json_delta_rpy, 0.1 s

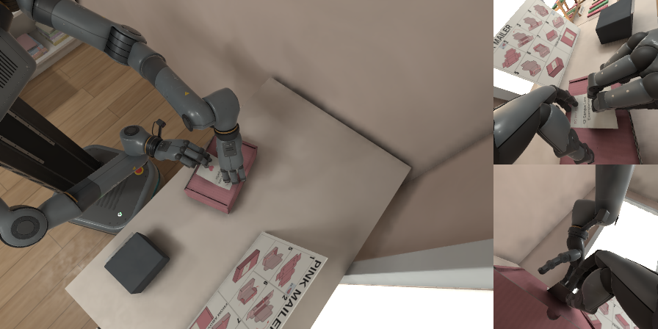R 608 30 110, 84 -10 -53, 53 -7 85, 18, tips 16 28 124, 25 63 124, 6 62 125, -13 40 67. L 679 49 95, -2 22 -98, -41 89 20, 82, tips 17 3 124, 28 -96 125, 6 -96 125, -17 -96 121. Base. Camera 805 -254 878, -9 37 -92, 97 25 1

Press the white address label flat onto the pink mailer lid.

{"right": {"position": {"x": -5.0, "y": -0.1, "z": -0.7}, "grip": 0.17, "thumb": {"thumb_x": -0.1, "thumb_y": 0.9, "thumb_z": 0.0}}, "left": {"grip": 0.88}}
